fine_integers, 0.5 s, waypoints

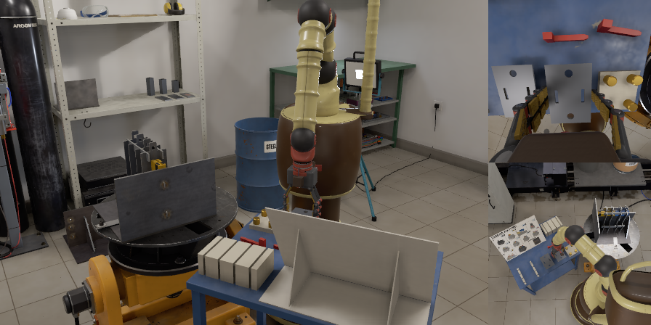R 549 -11 729, 0 1 -100, -23 -97 -1, 89. Base. Camera 1953 131 1439, -91 -22 -34, -23 97 -1
54937,-1143,72851,-31159,3576,16,8904,0,0,0

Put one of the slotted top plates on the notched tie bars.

55009,-1101,74404,-31165,3582,61,7962,-6,-22,-2
